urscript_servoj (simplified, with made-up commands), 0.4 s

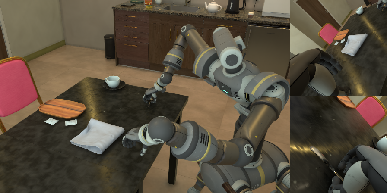R joints 69 115 -94 130 2 -35 115, 394 -500 1, 1 0 -100, 83 -56 1, 9, tips 14 24 91, 14 55 92, 5 36 62, -8 34 56, -18 33 50. L joints 105 30 -36 64 92 -93 -50, 780 170 262, 4 -17 -98, -21 96 -18, 36, tips 13 -15 104, 18 -64 105, 3 -64 105, -11 -64 102, -23 -66 91. Torso joints 130. Camera 1082 841 865, -39 -79 -48, -90 43 1
right: servoj([1.2021, 2.0008, -1.6351, 2.2728, 0.0312, -0.6186, 2.0071])
right: rq_move(227)
right: set_thumb([0.014, 0.024, 0.091])
right: set_index([0.014, 0.055, 0.092])
right: set_middle([0.005, 0.036, 0.062])
right: set_ring([-0.008, 0.034, 0.056])
right: set_little([-0.018, 0.033, 0.050])
left: servoj([1.8291, 0.5237, -0.6229, 1.1097, 1.6102, -1.6237, -0.8715])
left: rq_move(140)
left: set_thumb([0.013, -0.015, 0.104])
left: set_index([0.018, -0.064, 0.105])
left: set_middle([0.003, -0.064, 0.105])
left: set_ring([-0.011, -0.064, 0.102])
left: set_little([-0.023, -0.066, 0.091])
set_torso([0.130])

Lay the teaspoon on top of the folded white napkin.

right: servoj([1.2029, 1.9994, -1.6370, 2.2722, 0.0291, -0.6195, 2.0085])
right: rq_move(247)
right: set_thumb([0.014, 0.029, 0.091])
right: set_index([0.015, 0.049, 0.092])
right: set_middle([0.005, 0.036, 0.063])
right: set_ring([-0.008, 0.034, 0.055])
left: set_index([0.018, -0.064, 0.106])
left: set_middle([0.003, -0.064, 0.106])
left: set_little([-0.023, -0.065, 0.092])
